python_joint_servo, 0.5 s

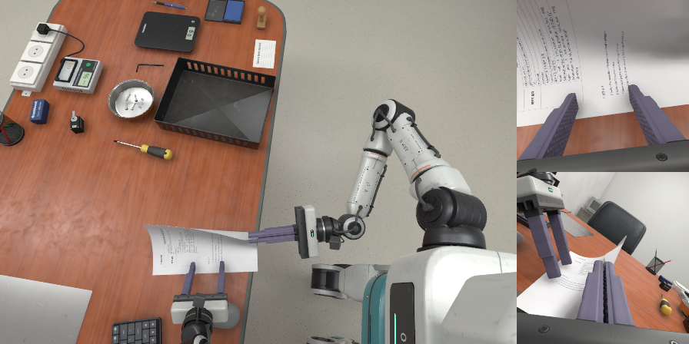R joints 21 67 -83 136 -68 -64 -96, 422 -183 846, 97 24 -3, 23 -88 42, 2. L joints 71 19 -90 76 -81 40 -36, 539 -96 758, 12 -70 -70, -98 -17 0, 70. Torso joints 267. Camera 396 -53 1683, 4 -35 -94, -99 -14 1
right.servo_j([0.361, 1.163, -1.446, 2.366, -1.193, -1.122, -1.682])
right.gripper.move(0.002)
left.servo_j([1.245, 0.335, -1.564, 1.320, -1.410, 0.693, -0.625])
left.gripper.move(0.070)
torso.move(0.267)

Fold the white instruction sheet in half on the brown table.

right.servo_j([0.475, 1.162, -1.457, 2.354, -1.069, -0.930, -2.086])
right.gripper.move(0.000)
left.servo_j([1.278, 0.406, -1.629, 1.420, -1.546, 0.611, -0.380])
